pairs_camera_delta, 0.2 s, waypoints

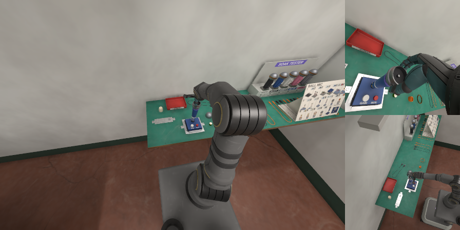R 160 -77 757, 0 64 77, 31 -73 61, 58, tips 13 3 104, 20 75 105, 5 74 105. Base. Camera 1557, 0 -63 -78

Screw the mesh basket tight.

position x=+1 y=-1 z=+1 rotation rx=+0.1 ry=-18.8 rz=-22.8 grip=+1 thumb thumb_x=+0 thumb_y=-1 thumb_z=+0 index index_x=+0 index_y=+0 index_z=+0 middle middle_x=+0 middle_y=+0 middle_z=+0 | base forward=+0 left=+0 turn_left=+0.0
